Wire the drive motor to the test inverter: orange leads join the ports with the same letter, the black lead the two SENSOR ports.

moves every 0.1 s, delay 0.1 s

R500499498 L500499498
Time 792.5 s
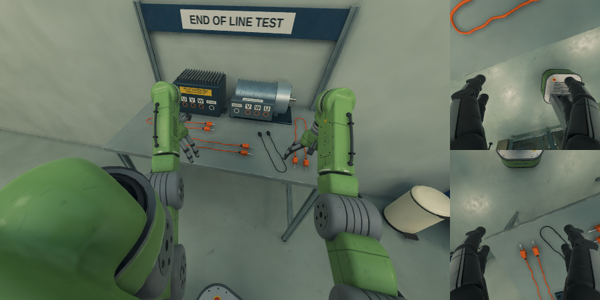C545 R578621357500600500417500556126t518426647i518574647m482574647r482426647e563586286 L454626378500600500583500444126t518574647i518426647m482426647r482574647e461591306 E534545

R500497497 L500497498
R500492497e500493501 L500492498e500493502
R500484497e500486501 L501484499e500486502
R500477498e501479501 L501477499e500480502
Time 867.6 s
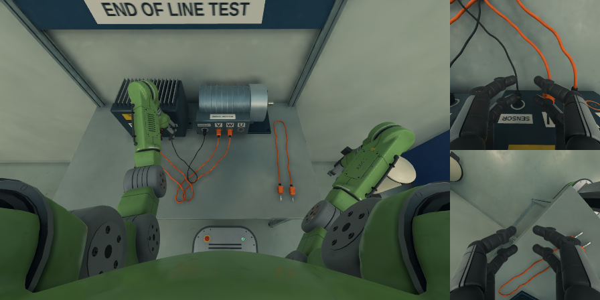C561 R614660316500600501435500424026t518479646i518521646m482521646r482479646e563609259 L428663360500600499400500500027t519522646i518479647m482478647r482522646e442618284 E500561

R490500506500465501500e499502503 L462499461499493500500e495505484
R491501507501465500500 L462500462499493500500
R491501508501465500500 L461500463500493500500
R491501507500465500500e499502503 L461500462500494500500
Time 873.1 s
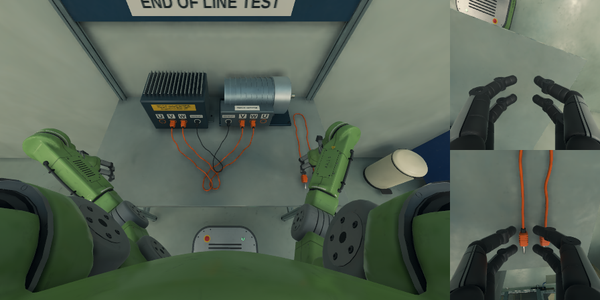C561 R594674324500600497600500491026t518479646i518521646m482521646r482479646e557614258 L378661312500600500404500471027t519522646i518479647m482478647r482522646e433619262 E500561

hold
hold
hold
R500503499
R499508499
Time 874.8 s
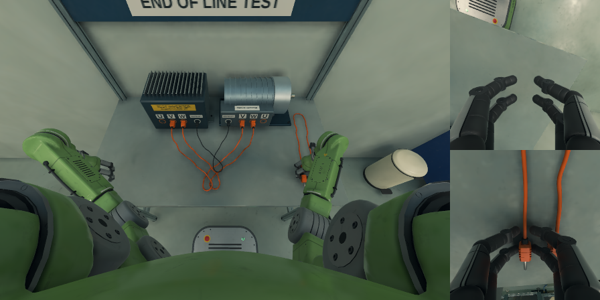C561 R592685323500600497600500491011t518487646i518514647m482517647r482483647e556618257 L378661312500600500404500471027t519522646i518479647m482478647r482522646e433619262 E500561

Rt500503498i500495497m500491497r500508497
R500499499t500512493i500481490m500476490r500524490
R500496499t500523487i500467479m500462479r500539479
R500491499t500529482i500460471m500454469r500546469
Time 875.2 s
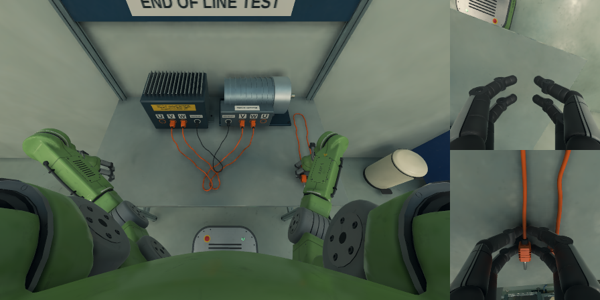C561 R592685323500600497600500491003t518490645i518509645m482515646r482484646e556618257 L378661312500600500404500471027t519522646i518479647m482478647r482522646e433619262 E500561

R501483500i500460470m500454468r500546468
R501476499
R500473499
R500474499
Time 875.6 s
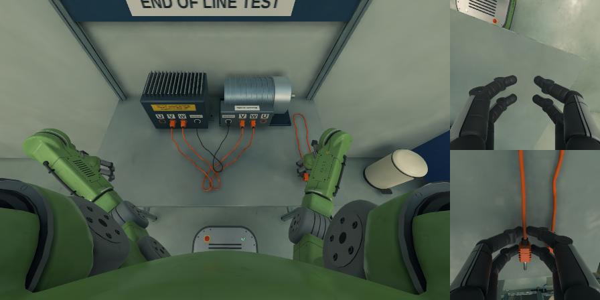C561 R592678323500600497600500491002t518491645i518509645m482514646r482484646e556615257 L378661312500600500404500471027t519522646i518479647m482478647r482522646e433619262 E500561

R500480500
R500487499
hold
R501498499
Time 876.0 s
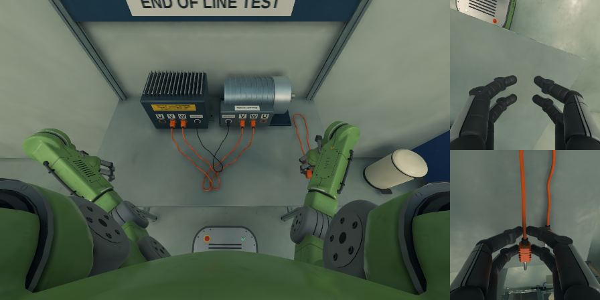C561 R592670323500600497600500491002t518491645i518509645m482514646r482484646e556613257 L378661312500600500404500471027t519522646i518479647m482478647r482522646e433619262 E500561

hold
hold
hold
R499497503500504500500
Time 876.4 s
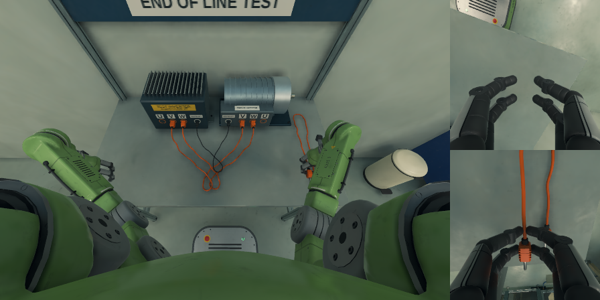C561 R592670323500600497600500491002t518491645i518509645m482514646r482484646e556613257 L378661312500600500404500471027t519522646i518479647m482478647r482522646e433619262 E500561

R498494508500509500500
R496489516500517500500
R494487521500525500500
R491486524500530500500
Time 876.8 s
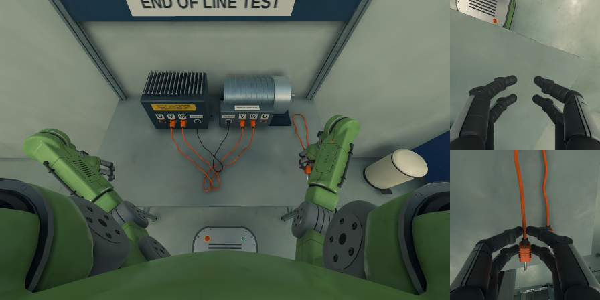C561 R591667330499600497595500469002t518491645i518509645m482514646r482484646e558612262 L378661312500600500404500471027t519522646i518479647m482478647r482522646e433619262 E500561

R488488523501532500500
R486491520501533500500
R485494517501534500500
R485496515500534501500
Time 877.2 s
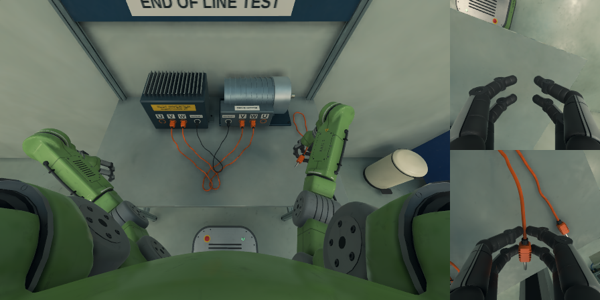C561 R586663337498600497575500434002t518491645i518509645m482514646r482484646e559612267 L378661312500600500404500471027t519522646i518479647m482478647r482522646e433619262 E500561

R484498514500534501500
R483499514500534500500
R484500514501534500500
R484500513501534500500
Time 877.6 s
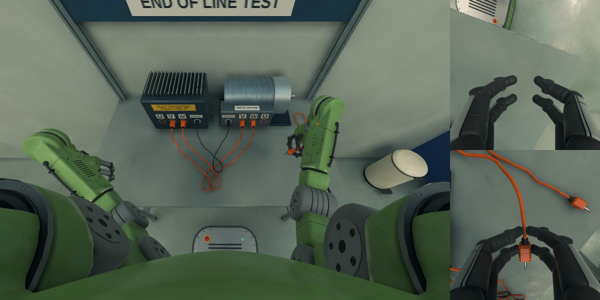C561 R578663345497600499529500404002t518491645i518509645m482514646r482484646e558615273 L378661312500600500404500471027t519522646i518479647m482478647r482522646e433619262 E500561

R483499513501534501500
R483499513500534501500
R483499513500534500500
R484499513500534500500
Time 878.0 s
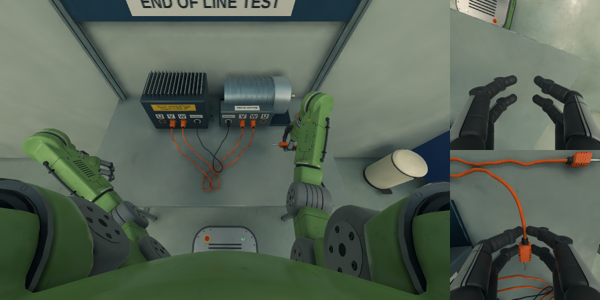C561 R571663351497600500481500402002t518491645i518509645m482514646r482484646e557617277 L378661311500600500404500471027t519522646i518479647m482478647r482522646e433619262 E500561

R483500512501533500500
R483501513501533500500
R483503513501534501500
R483505513501534501500
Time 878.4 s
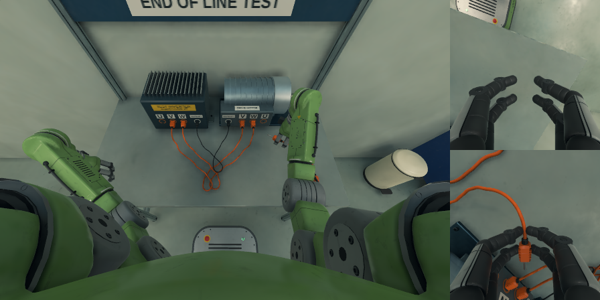C561 R565663356498600502443500418002t518491645i518509645m482514646r482485646e555619280 L378661311500600500404500471027t519522646i518479647m482478647r482522646e433619261 E500561

R483506513500534500500
R483508514500534500500
R483510515501534500500
R484511515501534501500
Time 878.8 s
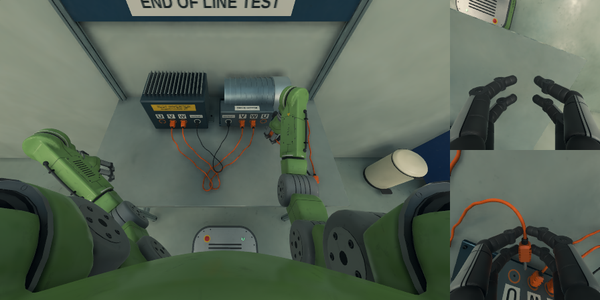C561 R557667363499600503408500460002t518491645i518509645m482514646r482485646e553622285 L378661311500600500404500471027t519522646i518479647m482478647r482522646e433619261 E500561

R484510515501532501500
R488508512501526500500
R491506508501518500500
R496502503501509500500
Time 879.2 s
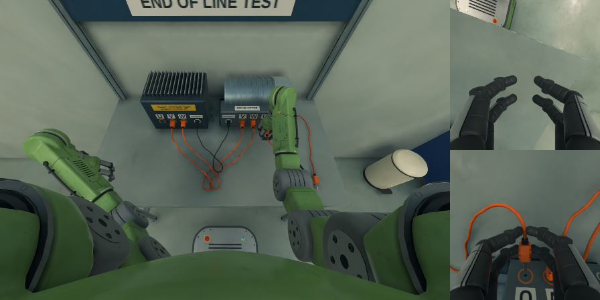C561 R552671368500600504400500496002t518491645i518509645m482514646r482485646e550622289 L378661311500600500404500471027t519522646i518479647m482478647r482522646e433619261 E500561

R499500500
hold
hold
hold
R500499503
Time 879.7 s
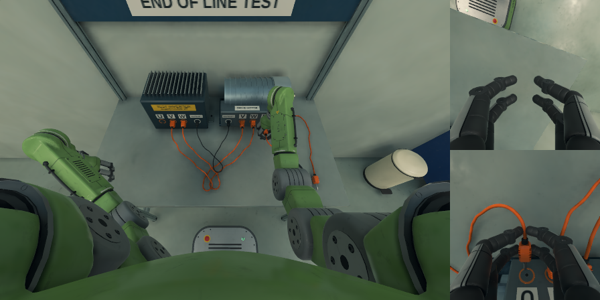C561 R551671369500600504400500498002t518491645i518509645m482514646r482485646e550622290 L378661311500600500404500471027t519522646i518479647m482478647r482522646e433619261 E500561

R498498506501500501500
R498497508502500501500
R499498507
R500499509
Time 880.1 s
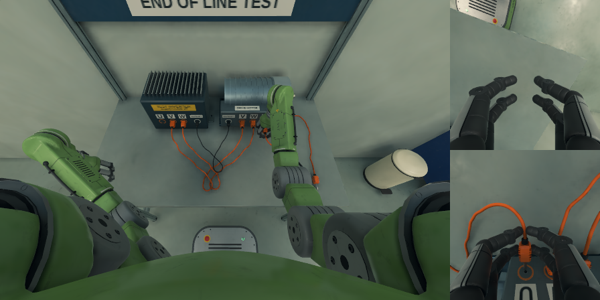C561 R550671371500600506400500498002t518491645i518509645m482514646r482485646e550621291 L378661311500600500404500471027t519522646i518479647m482478647r482522646e433619261 E500561

R501499510
R501499511
R501499511
R500498513r500545469
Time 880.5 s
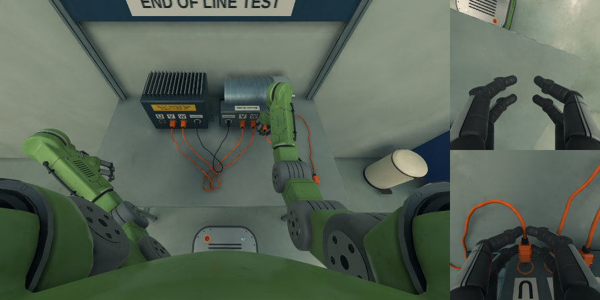C561 R550671376499600506400500498002t518491645i518509645m482514646r482485646e550619296 L378661311500600500404501471027t519522646i518479647m482478647r482522646e433619262 E500561

R501499513
R501499515
R501499514
R501499510
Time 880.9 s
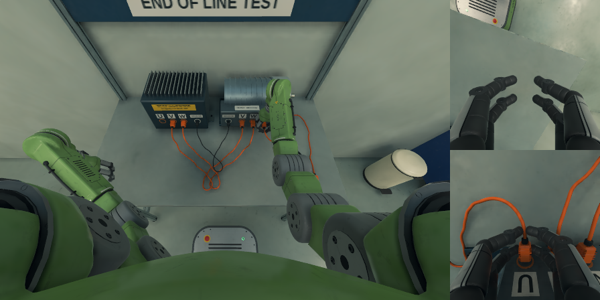C561 R550671381499600505400499498002t518491645i518509645m482514646r482485646e550616302 L378661312500600500404501471027t519522646i518479647m482478647r482522646e433619263 E500561

hold
R501499504
R501499500
R501499498
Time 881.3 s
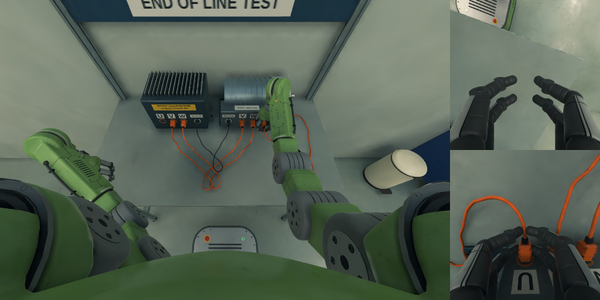C561 R550671381499600506400499499002t518491645i518509645m482514646r482485646e550617301 L378661312500600500404501471027t519522646i518479647m482478647r482522646e433619263 E500561

R501499497
hold
hold
hold
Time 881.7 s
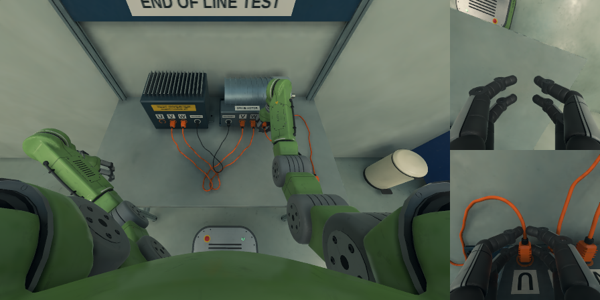C561 R550671379500600506400500498002t518491645i518509645m482514646r482485646e550617298 L378661311500600500404500471027t519522646i518479647m482478647r482522646e433619261 E500561

hold
Rt500526485i500463475m500458473r500542473
R501500499t500512493i500481489m500475487r500525487
Rt500494500i500504499m500498498r500503498
Rt500488502i500512502m500507501r500494501
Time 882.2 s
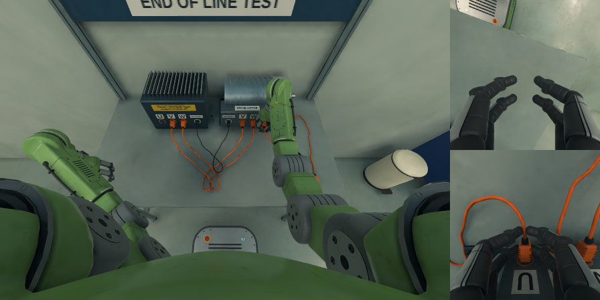C561 R550671379500600506400500498004t518490644i518509644m482516646r482484646e550617298 L378661311500600500404501471027t519522646i518479647m482478647r482522646e433619261 E500561

R500500499t500487503i500515503m500507501r500494501
R500499499i500511502m500507501r500494501
R500493500t500498500i500504500m500503500r500497500
R502487498500501500500r500499500
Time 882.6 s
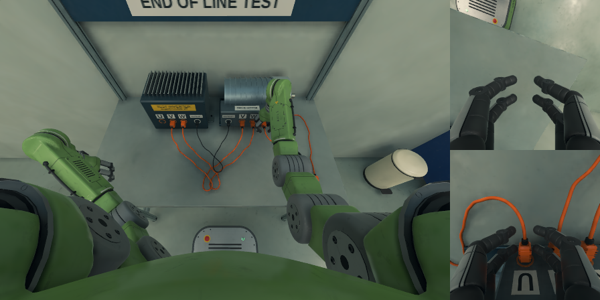C561 R550671379500600506400500498029t518477647i518522647m482521647r482478647e550617298 L378661311500600500404500471027t519522646i518479647m482478647r482522646e433619261 E500561

R508480492500506500500i500499500r500501500
R516477484500512500500m500499500
R528483474500521500500
R538493466499529500500
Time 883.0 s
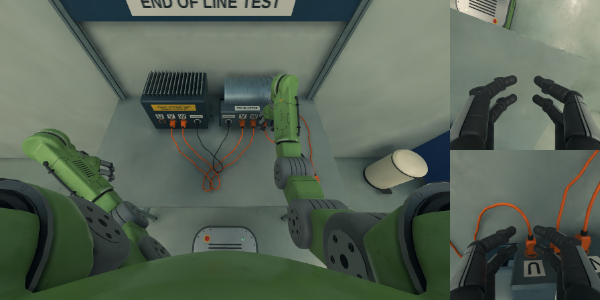C561 R556662374501600507401500515027t518478646i518522646m482522646r482478647e553618294 L378661311501600500404501471027t519522646i518479647m482478647r482522646e433619261 E500561

R543499462499533500500
R543500462499534500500
R543500462499535500500
R544500463498535500500
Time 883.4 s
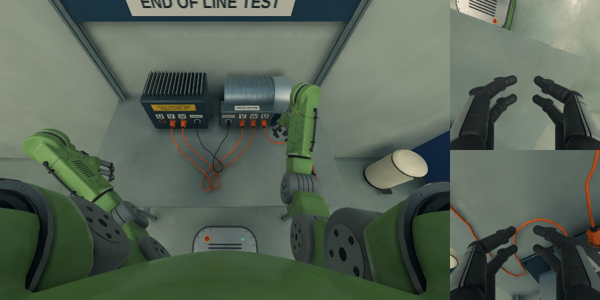C561 R573662359503600506419499558027t518478646i518522646m482522646r482478647e557624283 L378661311501600500404501471027t519522646i518479647m482478647r482522646e433619262 E500561

R544500463498535501500
R543500463499535501500
R544500462499535500500
R544500462499534500500e509499482 Le500501500
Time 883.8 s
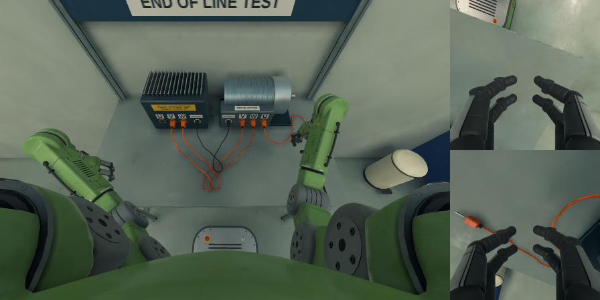C561 R591662344504600503456499590027t518478646i518522646m482522646r482479647e562626274 L378661311501600500404501471027t519522646i518479647m482478647r482522646e433619261 E500561

R544500462499534500500
R543500462499535500500
R543500463499535500500
R543500463499534500500
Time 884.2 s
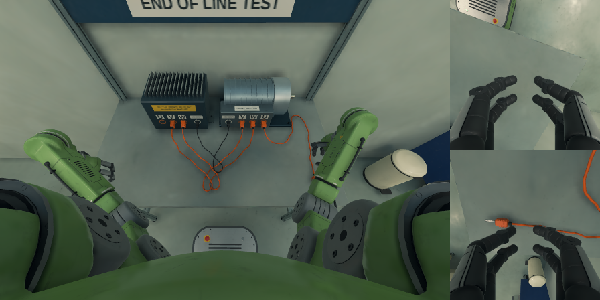C561 R606663330504600501498499600027t518478646i518522646m482522646r482479647e565627269 L378662312501600500404501471027t519522646i518479647m482478647r482522646e433620262 E500561

R543500463499534500500
R543499463499534500500
R543499463500534500500
R543499463500534500500
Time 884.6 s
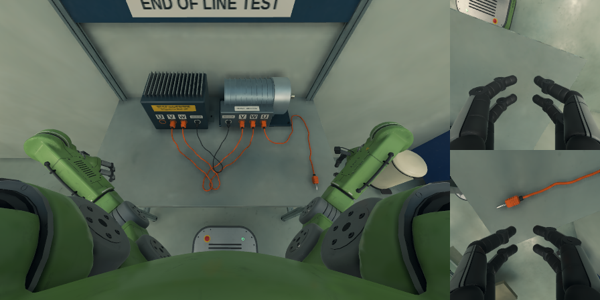C561 R626663313502600499550500586027t518478646i518522646m482522646r482479647e572627265 L378662312500600500404501471027t519522646i518479647m482478647r482522646e433620262 E500561

R542499463499534500500
R542499463499534499500
R543499463500534499500
R542499464500533499500
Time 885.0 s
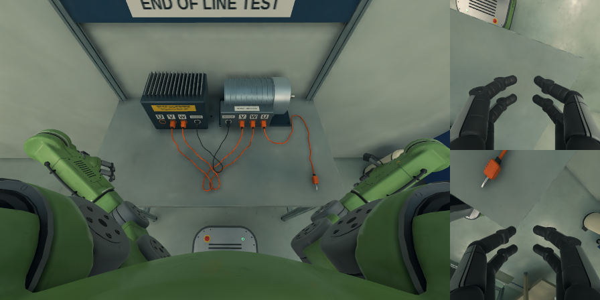C561 R644663298501600498585500552027t518478646i518522646m482522646r482479647e581627263 L378662312501600500404501471027t519522646i518479647m482478647r482522646e433620262 E500561

R541499464500532500500
R539499465500531500500
R535498469500529499500
R530499473499525499500
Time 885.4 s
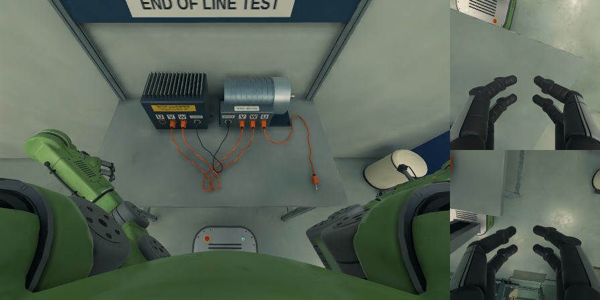C561 R659663285499600498600501510027t518478646i518522646m482522646r482479647e592625260 L378662312500600500404500471027t519522646i518479647m482478647r482522646e432620262 E500561

R522498481500518499500 L499500499
R513498487500511499500
R505499493500505499500
hold
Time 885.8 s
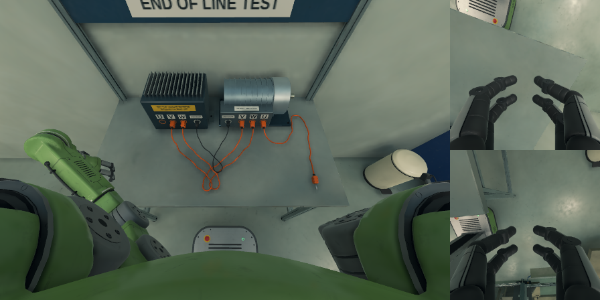C561 R666663279499600497600501491027t518478646i518522646m482522646r482479647e596623259 L378662312500600500404500471027t519522646i518479647m482478647r482522646e432620262 E500561

hold
hold
hold
hold
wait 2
